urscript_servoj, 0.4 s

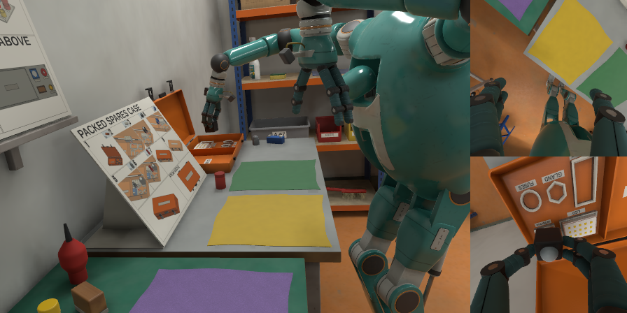R joints 73 83 -67 88 83 -68 -36, 543 -461 101, 24 -10 -97, 48 88 3, 36, tips 0 -26 145, 12 27 146, -12 27 146. L joints 83 86 -47 126 -72 99 -8, 356 269 250, -1 0 -100, 33 -94 0, 126, tips 0 75 145, 12 -74 147, -12 -74 147. Torso joints 464. Base. Camera 601 974 400, -9 -95 -30, -99 13 -9
servoj([1.2755, 1.4512, -1.1766, 1.5368, 1.4472, -1.1840, -0.6299]) # right
rq_move(182) # right
set_thumb([0.000, -0.026, 0.145]) # right
set_index([0.012, 0.027, 0.146]) # right
set_middle([-0.012, 0.027, 0.146]) # right
servoj([1.4461, 1.5028, -0.8203, 2.2042, -1.2575, 1.7317, -0.1345]) # left
rq_move(0) # left
set_thumb([0.000, 0.075, 0.145]) # left
set_index([0.012, -0.074, 0.147]) # left
set_middle([-0.012, -0.074, 0.147]) # left
set_torso([0.464])
set_base([0.000, 0.000, 0.0000])

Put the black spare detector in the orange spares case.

servoj([1.2546, 1.4055, -1.2106, 1.4096, 1.4534, -1.0568, -0.9459]) # right
rq_move(213) # right
set_thumb([0.000, -0.006, 0.138]) # right
set_index([0.012, 0.010, 0.141]) # right
set_middle([-0.012, 0.010, 0.141]) # right
servoj([1.4425, 1.5022, -0.8222, 2.2033, -1.2592, 1.7298, -0.1364]) # left
